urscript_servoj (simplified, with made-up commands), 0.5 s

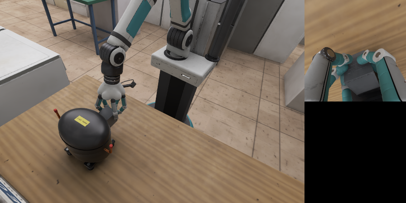R joints 3 20 114 8 35 -26, 584 -10 99, 21 7 -97, 94 27 22, 42, tips 0 -22 143, 19 -7 142, 32 17 145, -30 2 140, -17 -13 141. Torso joints 608. Base. Camera 880 356 635, -61 -35 -71, -58 81 9
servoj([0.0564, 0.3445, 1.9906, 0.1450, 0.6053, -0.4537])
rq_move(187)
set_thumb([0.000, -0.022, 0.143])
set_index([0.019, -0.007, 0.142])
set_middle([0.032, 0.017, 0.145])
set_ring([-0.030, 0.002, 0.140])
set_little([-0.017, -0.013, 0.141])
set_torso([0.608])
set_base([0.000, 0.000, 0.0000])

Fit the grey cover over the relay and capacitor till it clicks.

servoj([0.0443, 0.3808, 1.9385, 0.1415, 0.6044, -0.4513])
rq_move(211)
set_index([0.018, -0.006, 0.142])
set_middle([0.011, 0.015, 0.141])
set_ring([-0.011, 0.015, 0.142])
set_little([-0.018, -0.006, 0.142])
